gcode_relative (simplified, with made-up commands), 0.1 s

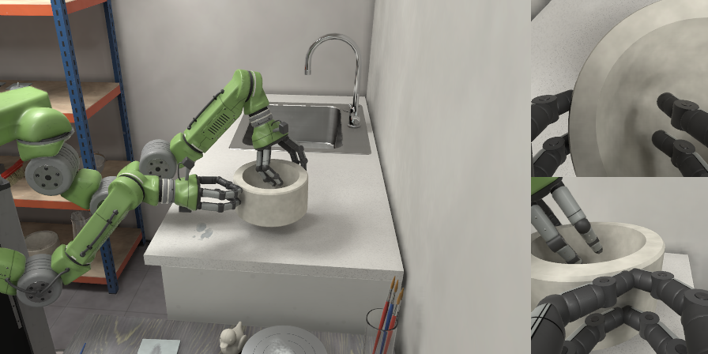R 503 438 124, 62 77 -16, 78 -63 0, 0, tips 18 5 141, 18 14 145, -18 7 147, -18 -2 145. L 544 595 128, 48 7 -88, -21 -96 -19, 63, tips 18 38 146, 18 -41 147, -18 -38 147, -18 38 146. Camera 1223 -316 705, -57 69 -46, 77 63 -1

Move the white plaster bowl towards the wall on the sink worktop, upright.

T1 G91 G1 X3.3 Y17.1 Z-0.8 A0.0 B0.0 C0.5 S0.0
T1 M100 (thumb) -0.4 -2.0 1.1
T1 M100 (index) 0.0 2.0 2.0
T1 M100 (middle) 0.0 1.8 1.4
T1 M100 (ring) 0.0 -1.7 1.3
T2 G91 G1 X1.8 Y17.6 Z-1.1 A0.0 B0.1 C0.3 S48.5
